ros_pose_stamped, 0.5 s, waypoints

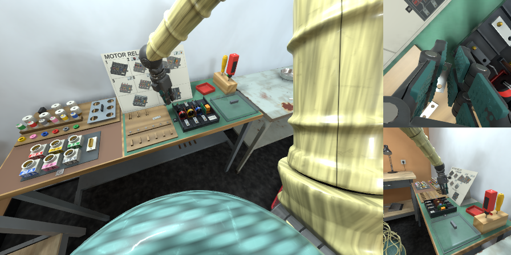R 719 -25 75, 15 -18 -97, -78 -62 0, 13. Camera 127 -18 482, 66 -15 -74, -22 -98 0
pose: {position: {x: 0.7185, y: -0.0247, z: 0.0748}, orientation: {x: 0.894, y: -0.431, z: 0.110, w: 0.050}}
gripper: {position: 0.0133}

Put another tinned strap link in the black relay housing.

pose: {position: {x: 0.7246, y: -0.0996, z: 0.0812}, orientation: {x: 0.981, y: -0.149, z: 0.119, w: 0.016}}
gripper: {position: 0.0000}
